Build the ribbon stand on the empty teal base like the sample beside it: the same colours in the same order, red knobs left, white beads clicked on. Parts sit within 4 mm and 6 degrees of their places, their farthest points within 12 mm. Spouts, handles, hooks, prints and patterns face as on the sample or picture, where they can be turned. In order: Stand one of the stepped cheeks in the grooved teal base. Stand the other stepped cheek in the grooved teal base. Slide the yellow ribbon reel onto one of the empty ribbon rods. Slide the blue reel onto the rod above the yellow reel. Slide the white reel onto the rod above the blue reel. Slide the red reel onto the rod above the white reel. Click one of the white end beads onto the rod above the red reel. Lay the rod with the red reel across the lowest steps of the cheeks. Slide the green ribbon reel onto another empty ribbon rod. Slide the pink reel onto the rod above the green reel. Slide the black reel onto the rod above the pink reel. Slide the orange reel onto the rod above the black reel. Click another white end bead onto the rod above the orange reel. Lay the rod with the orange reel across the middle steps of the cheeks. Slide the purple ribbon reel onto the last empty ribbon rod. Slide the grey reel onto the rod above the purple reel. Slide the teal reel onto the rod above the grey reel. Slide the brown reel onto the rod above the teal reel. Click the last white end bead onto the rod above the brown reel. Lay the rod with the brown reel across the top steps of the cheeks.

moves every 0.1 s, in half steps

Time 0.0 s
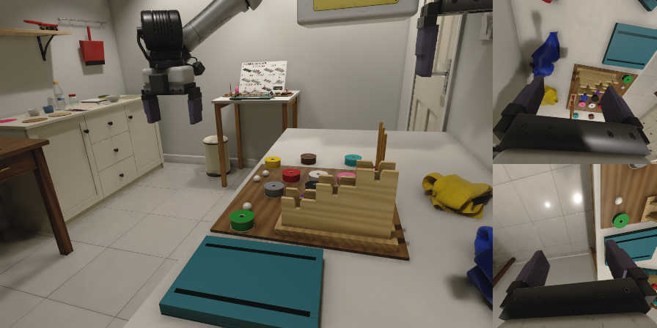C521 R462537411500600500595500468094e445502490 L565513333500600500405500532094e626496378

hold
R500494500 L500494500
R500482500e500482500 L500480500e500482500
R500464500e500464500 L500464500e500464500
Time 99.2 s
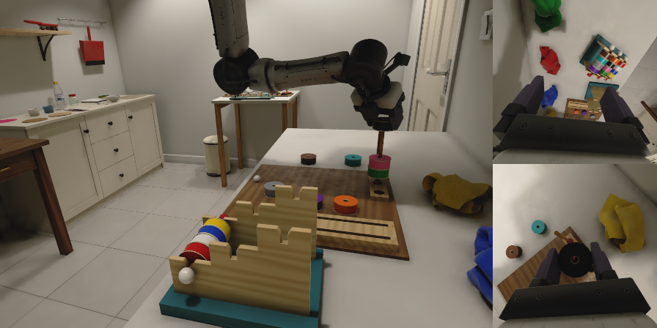C521 R585549429548577542566500425051e496515457 L538495249500600500405500532094e599479295

R498554499e489508486
R498566499e490510481
R500570500e494508481
R500556500
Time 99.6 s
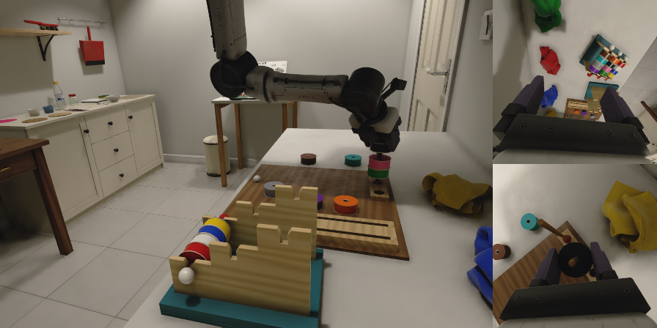C521 R585563429548577543566500425051e495516453 L538495249500600500405500532094e599479295

R499536497500500500513
R499516497
R500504500
hold
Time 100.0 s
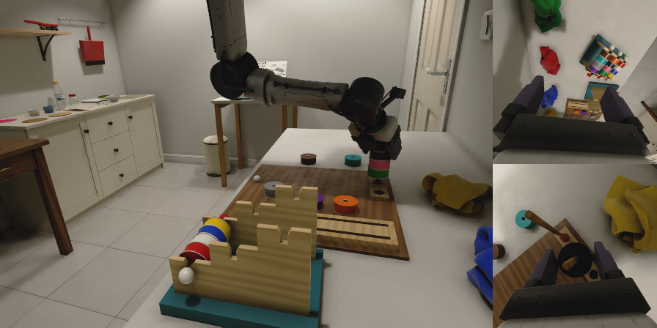C521 R585567429548577543566500425064e495517452 L538495249500600500405500532094e599478295

hold
hold
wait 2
R490486493
R481474484
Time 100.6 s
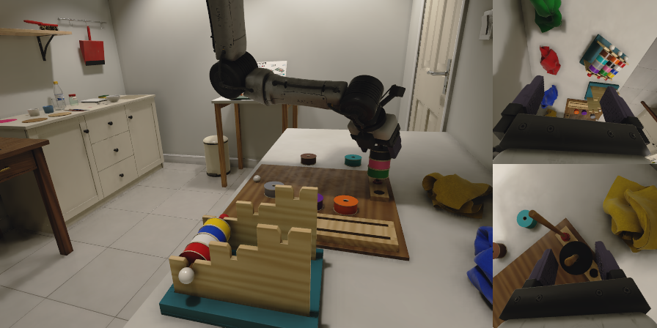C521 R584565428548577543566500425064e494517452 L538495249500600500405500532094e599478295

R468466470500504500500
R459468458500510500500
R448494448500522500500
R443526441500532500500
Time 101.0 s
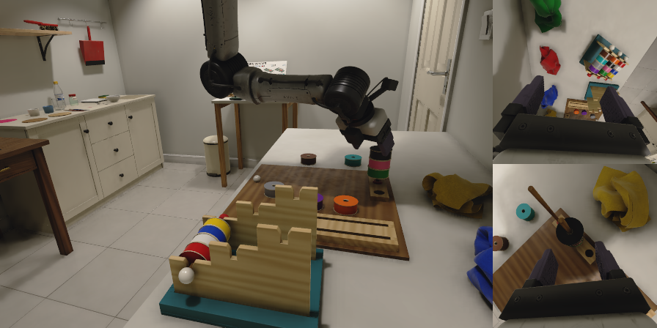C521 R574561418553577537557500418064e488516453 L538495249500600500405500532094e599478295

R439544439500536500500
R442550438500538500500
R444550439500538500500e466496500
R446548443500536500500e470496498
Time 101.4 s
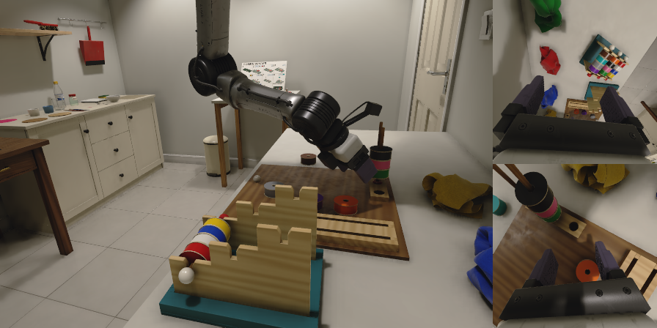C521 R562572405561577521533500405064e480515453 L538495249500600500405500532094e599479295

R454538454498530499500
R469526468498520499500
R485514485499510502500
hold
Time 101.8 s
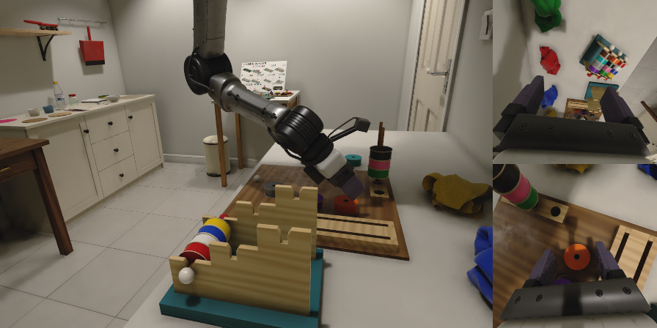C521 R556577399563577513520500402064e477515453 L538495249500600500405500532094e599478295

hold
hold
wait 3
R502510501
R502522501501500498500
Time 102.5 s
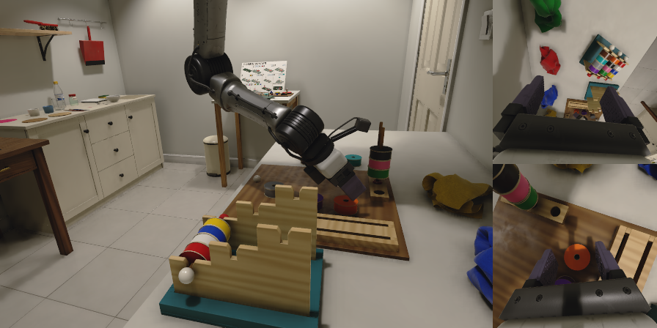C521 R556577399563577513520500402064e478515453 L538495249500600500405500532094e599478295

R502536501
R500542500500500500493
R500538500
R500526500
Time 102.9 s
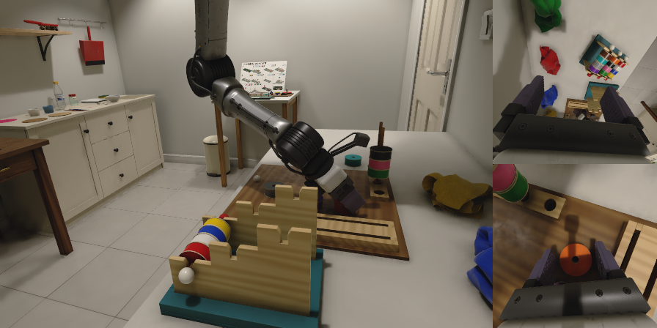C521 R556585400563576513520500402064e479516451 L538495249500600500405500532094e599478295

R500512500
hold
R500500500
R500500500500500500491
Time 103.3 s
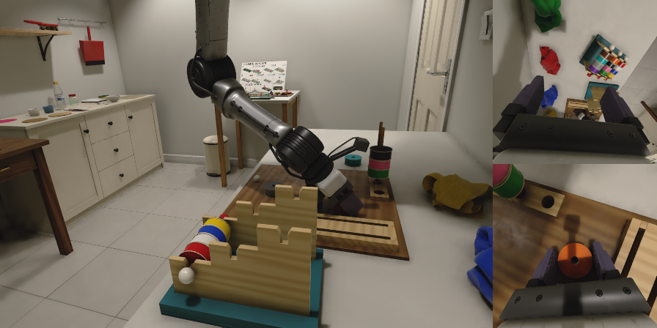C521 R556587400563577513520500402057e480516450 L538495249500600500405500532094e599478295

hold
hold
hold
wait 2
R500488500
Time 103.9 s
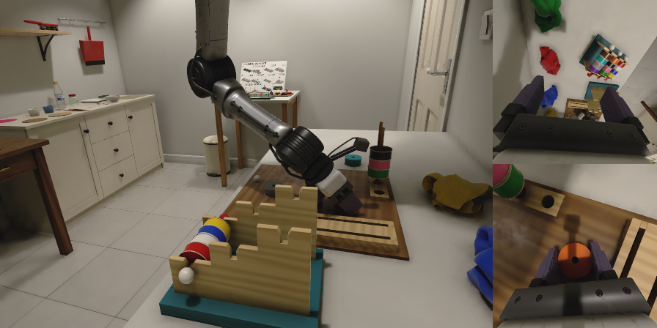C521 R556587400563577513520500402051e480516450 L538495249500600500405500532094e599478295

R501472503
R506458510
R516446522
R527436534
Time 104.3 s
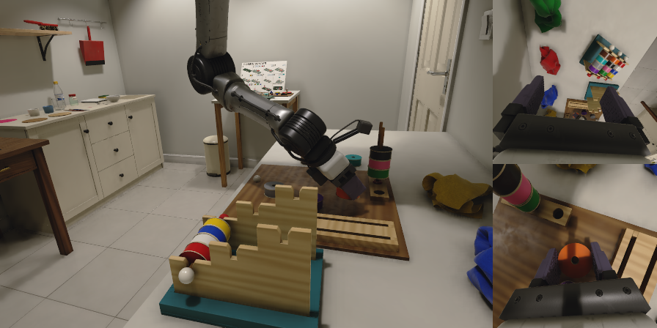C521 R558578402563577513520500402051e479514454 L538495249500600500405500532094e599478295

R536430548
R540430552e514474548
R540430552e516474547
R540430552
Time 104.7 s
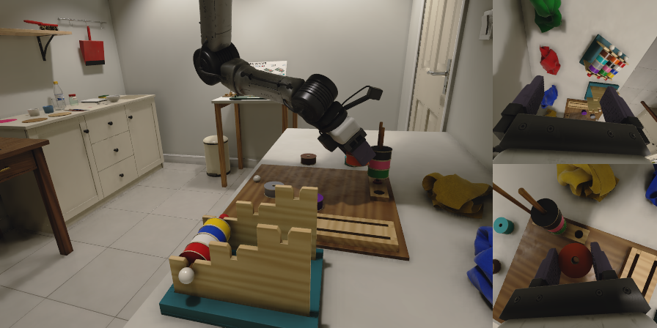C521 R567561414563577513520500402051e482509464 L538495249500600500405500532094e599478295

R540430552
R539432552
R534438547
R527454534
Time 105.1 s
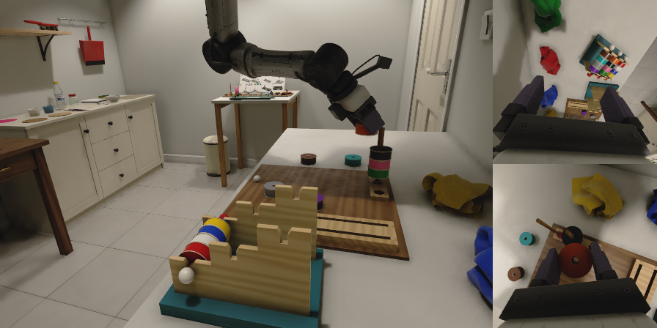C521 R575547424563577513520500402051e488502475 L538495249500600500405500532094e599479295

R519470524
R509486509
hold
hold
R500500500
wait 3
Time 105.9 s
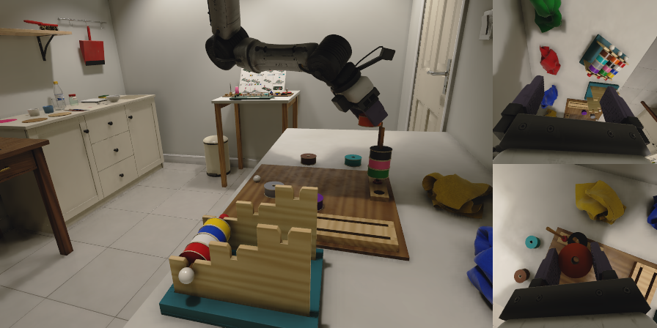C521 R576545426563577513520500402051e490499478 L538495249500600500405500532094e599479295

R512502502
R527502505
R541504508e529502497
R546506508e533504497
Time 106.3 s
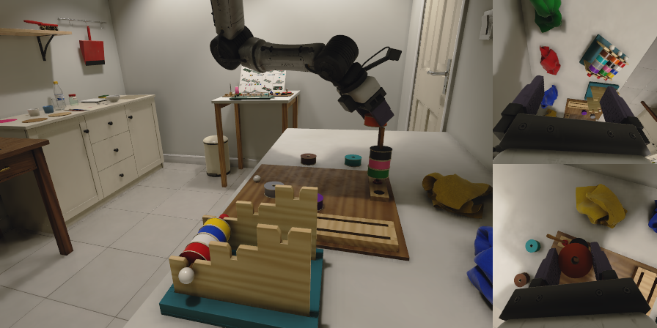C521 R581545427563576513520500402051e494499478 L538495249500600500405500532094e599478295

R531512505
R512516504
R499524502
R498532499
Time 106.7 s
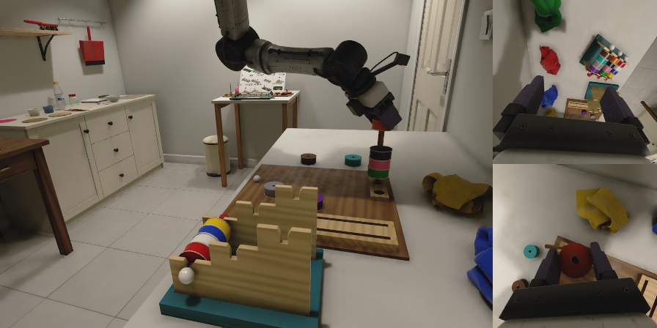C521 R585549428563577513520500402051e497500477 L538495249500600500405500532094e599479295

R501544498
R500554500
R499546502
R500530500500500500514
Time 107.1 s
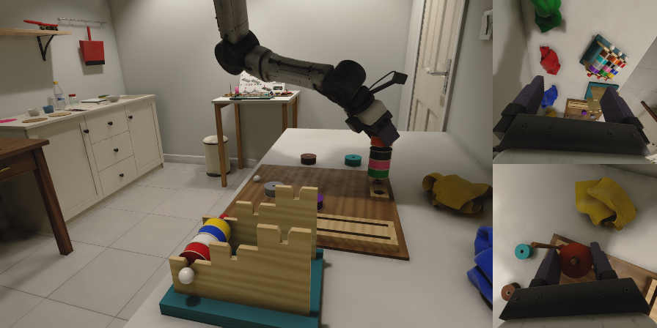C521 R585559428563577513520500402051e497503474 L538495249500600500405500532094e599479295

hold
R500504500
hold
hold
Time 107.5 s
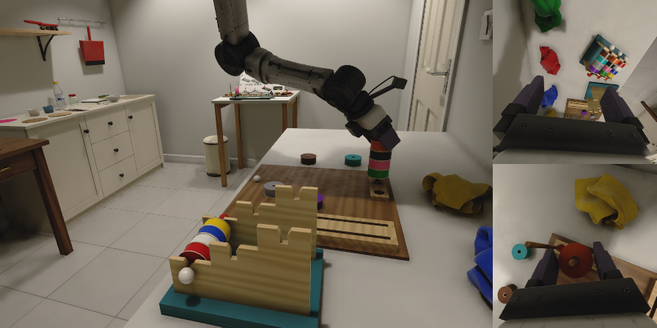C521 R586561428563576513520500402059e497504473 L538495249500600500405500532094e599479295

hold
hold
hold
R488486498e487500500
R475472496500500500470e475496505
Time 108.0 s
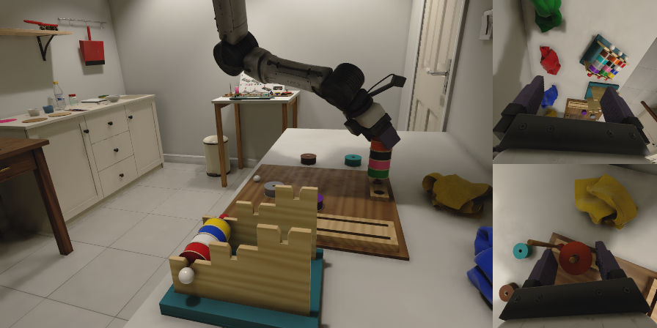C521 R584559428563576513520500402065e496503473 L538495249500600500405500532094e599479295

R455464495
R440466498501500498500
R420490511500500496500
R407518519501500494500
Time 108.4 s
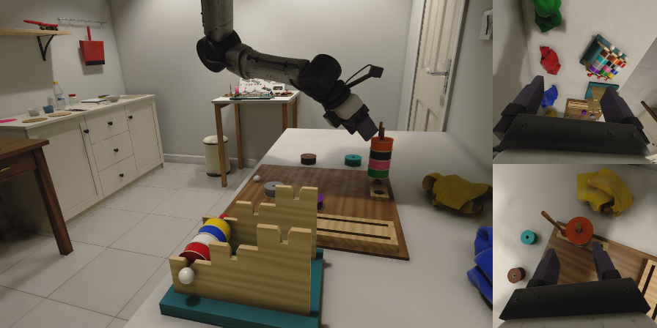C521 R570554429565575513520500402051e484501476 L538495249500600500405500532094e599479295

R399534525501500494500e386480490
R401540525501500494500
R403542526502500492500
R405542527502500492500
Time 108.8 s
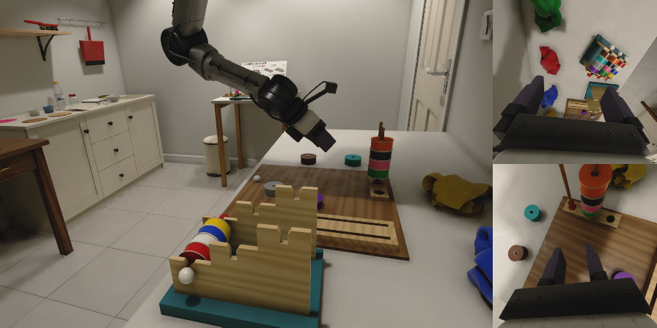C521 R551562434568572514520500402035e460496473 L538495249500600500405500532094e599479295

R403542526501500494500
R402542528501500494500
R402542528502500492500
R403542526502500492500
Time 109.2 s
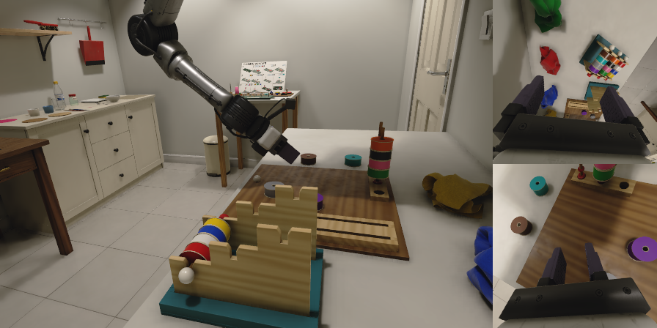C521 R530571440572568515520500402035e442489466 L538495249500600500405500532094e599479295

R406542526501500494500
R410538526501502494500
R431530521
R455518513502500496500
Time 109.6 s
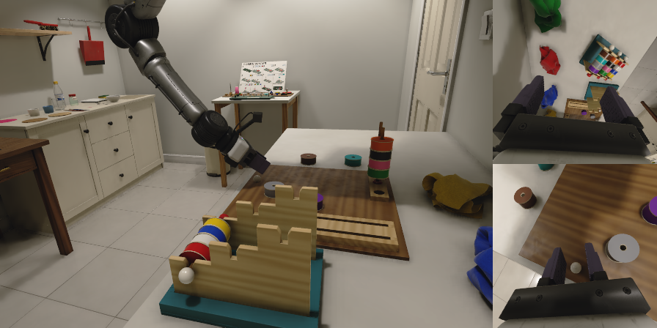C521 R510579445575565515519500402035e431484459 L538495249500600500405500532094e599479295

R481508506
hold
hold
hold
hold
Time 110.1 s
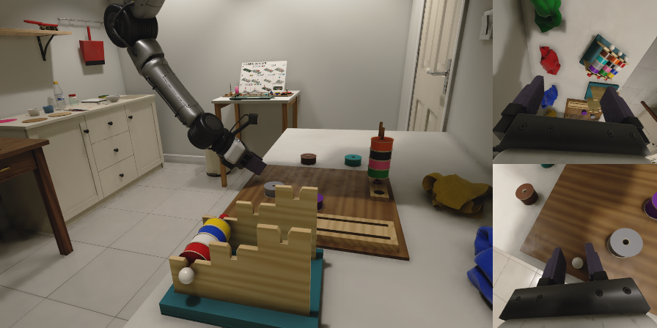C521 R509580445575564515520500402035e431484458 L538495249500600500405500532094e599479295

hold
hold
R502500501
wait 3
R499516502
R499530502499500502500
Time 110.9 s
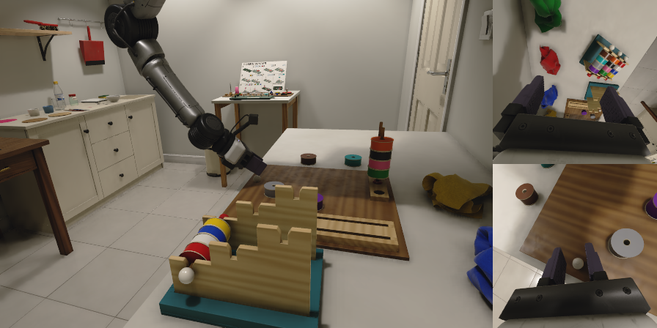C521 R509581446575564515520500402035e432484459 L538495249500600500405500532094e599479295

R502534501
R502528501
R499518502
hold
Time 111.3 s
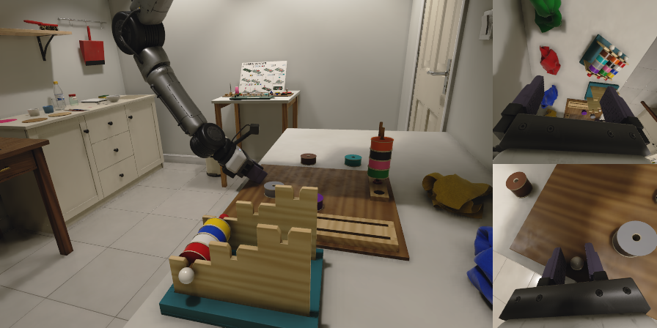C521 R509587446575565515520500402035e435488459 L538495249500600500405500532094e599479295

hold
R500500500500498500466
hold
R500500500500500500500
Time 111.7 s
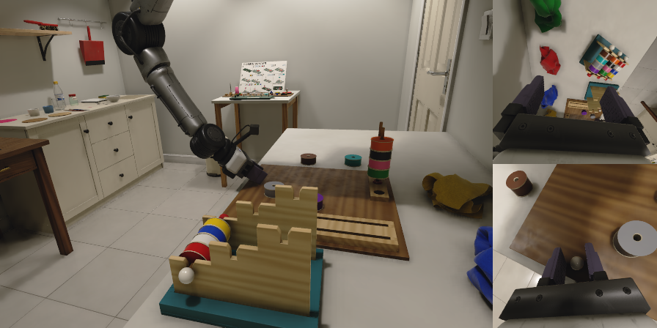C521 R509587446575565516521500402034e435488458 L538495249500600500405500532094e599479295

R500500500
hold
hold
hold
hold
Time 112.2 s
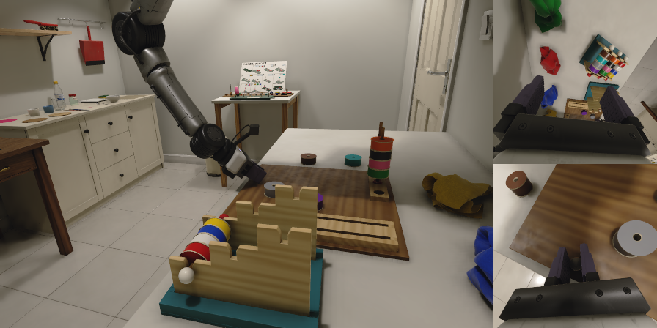C521 R509587446575565515520500402020e435488458 L538495249500600500405500532094e599479295

R500486500
R505472498
R523462494
R549458487
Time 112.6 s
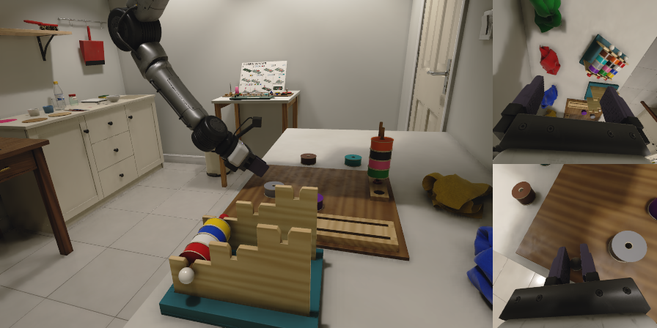C521 R511582445575565515520500402020e433486459 L538495249500600500405500532094e599479295

R574456482
R591454477
R596450475
R596450475
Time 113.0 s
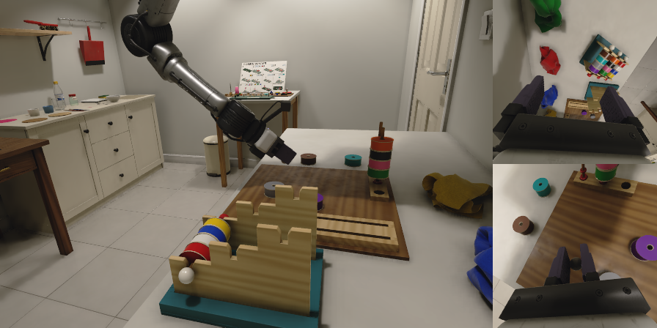C521 R531571440575565515520500402020e439489462 L538495249500600500405500532094e599479295

R596452475
R597454474
R597452474
R596452475
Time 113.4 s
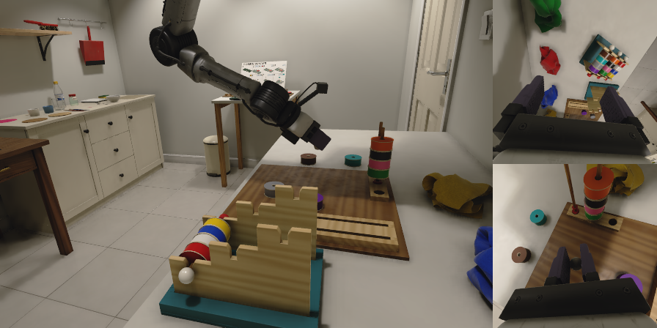C521 R552560435575565515520500402020e454495469 L538495249500600500405500532094e599479295

R594452474
R596452475e588528512
R596452475e591526507
R589454476e589522506
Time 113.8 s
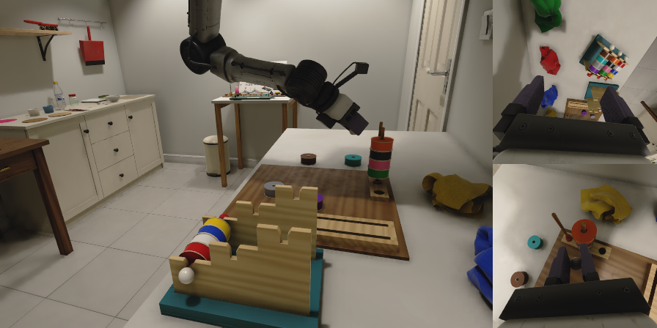C521 R573550429575565515520500402020e473501472 L538495249500600500405500532094e599478295

R567466483e571516503
R544478489
R521490495
hold
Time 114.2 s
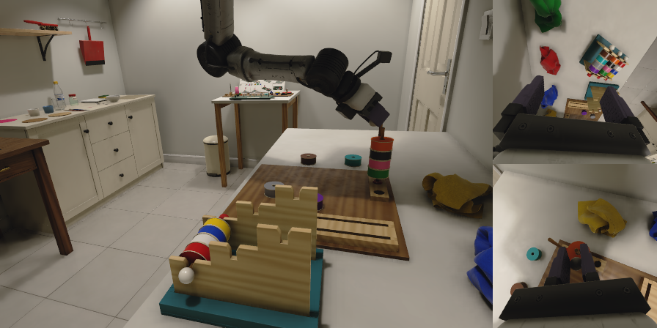C521 R581546427575565515520500402020e484504472 L538495249500600500405500532094e599479295

hold
hold
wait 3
R512500502
R525500504
